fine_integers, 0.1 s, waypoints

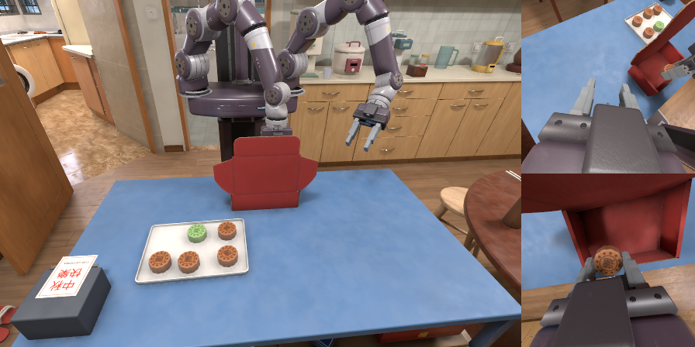R 385 92 114, 13 -1 -99, -1 -100 0, 51. L 448 331 210, 53 -52 -67, -71 -71 -1, 46. Base. Camera 1124 -35 566, -83 9 -55, 10 100 1
38514,9168,11412,31294,-149,2109,5050,44808,33134,20957,24220,-10063,10849,4599,0,0,0

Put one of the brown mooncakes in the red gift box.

39610,10064,7410,31297,-137,2111,4828,44831,33098,20992,24221,-10063,10848,4599,42,50,-8
